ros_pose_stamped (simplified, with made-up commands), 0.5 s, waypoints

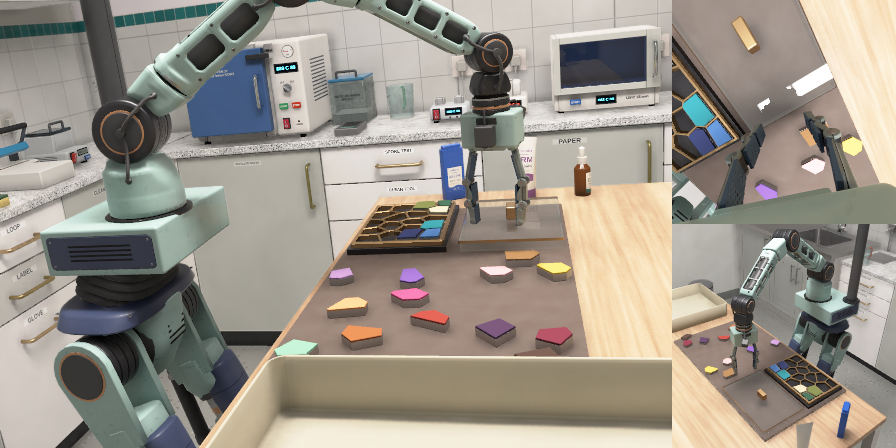R 608 185 85, 0 0 -100, 97 -25 0, 70. Base. Camera 683 -1064 447, -28 92 -27, 96 25 -12
pose: {position: {x: 0.6078, y: 0.1853, z: 0.0850}, orientation: {x: -0.791, y: -0.612, z: -0.001, w: 0.001}}
gripper: {position: 0.0702}
base: {forward: 0.0000, left: 0.0000, turn_left: 0.000}

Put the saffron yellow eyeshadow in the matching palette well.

pose: {position: {x: 0.6872, y: 0.0673, z: 0.0740}, orientation: {x: -0.839, y: -0.545, z: 0.000, w: -0.004}}
